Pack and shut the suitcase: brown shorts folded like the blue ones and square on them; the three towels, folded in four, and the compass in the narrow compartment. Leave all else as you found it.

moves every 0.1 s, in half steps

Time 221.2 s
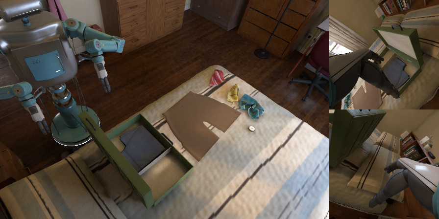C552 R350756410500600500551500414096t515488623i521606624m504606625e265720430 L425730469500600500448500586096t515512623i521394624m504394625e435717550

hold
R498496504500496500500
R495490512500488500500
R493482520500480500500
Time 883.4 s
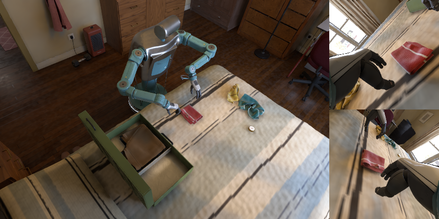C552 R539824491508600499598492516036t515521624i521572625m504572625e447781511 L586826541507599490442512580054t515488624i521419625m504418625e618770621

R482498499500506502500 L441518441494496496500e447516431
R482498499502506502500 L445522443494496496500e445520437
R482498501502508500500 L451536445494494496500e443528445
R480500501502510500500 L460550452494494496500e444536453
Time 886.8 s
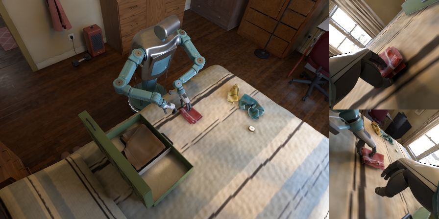C552 R533824491507600500600493506036t515521624i521572625m504572625e440779513 L570848524517596479438527574039t514481624i521427625m504426626e596789603

L502510500492500492500t501496500i500505500m500506500
L502510500491498490500t501497500i500505500m500506499
L500510502489498489500t500497501i500505500m500506500
L500510502489500489500t500498501i500505500m500506500e494522506
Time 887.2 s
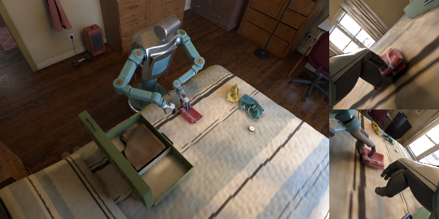C552 R533824491507600500600493506036t515521624i521572625m504572625e440779513 L570848524523593472440536571029t515476624i521432626m504432626e595791603

L500510502491500490500t500498501i500506500m500506500e494526508
L502512502491500490500t500497500i500506500m500507499e494526508
L502512500490500492500t500496500i500506499m500507499e494524508
L502510500492500494500t500497500i500507499m500506499e494524508
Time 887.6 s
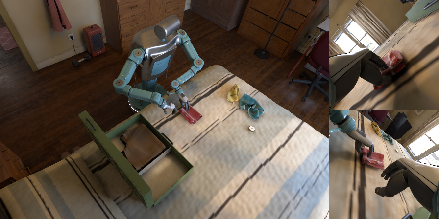C552 R533824491507600500600493506036t515521624i521572625m504572625e440779513 L570848524528590466442544569019t515471624i521437626m504437626e594795605

L502510500494498496500t500497501i500506500m500506500e496522508
Li500505500m500506500e498518506
L504508500500500498500t500497500i500507499m500507499
Lt500495500i500508499m500508499
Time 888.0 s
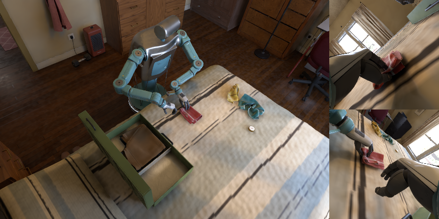C552 R533824491507600500600493506036t515521624i521572625m504572625e440779513 L570849524530588463443547567012t516468625i521441626m504441627e594798606

Lt499495500i500508499m500503498
Lt499496499i500505498m500505498
Lt500487496i499511496m500509496
Lt501481493i499515494m501511496
